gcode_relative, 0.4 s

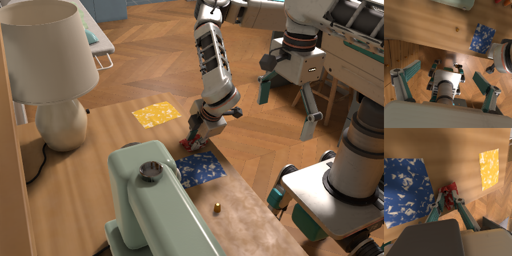R 572 -214 791, 3 -47 -88, 4 -88 47, 24. L 495 68 1029, 0 0 -100, 0 -100 0, 144. Camera 979 562 1483, -37 -72 -59, -90 44 3

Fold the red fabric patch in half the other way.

T1 G91 G1 X-1.1 Y14.1 Z22.7 A2.8 B0.2 C0.0 S24.3
T2 G91 G1 X0.0 Y-0.3 Z0.0
